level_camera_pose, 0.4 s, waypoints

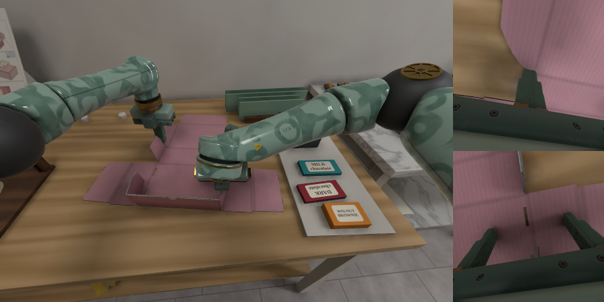R -11 401 309, 0 89 46, 100 0 -2, 104. L -214 382 456, 0 100 4, 100 1 -8, 0. Base. Head -8 44. Camera 1219, 0 69 72, 100 1 0
R497600327500589546600500498104 L447595364500600504600501492000 B500500500 E500500

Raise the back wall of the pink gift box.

R498604328500587549600501498105 L446591360500600504600501493000
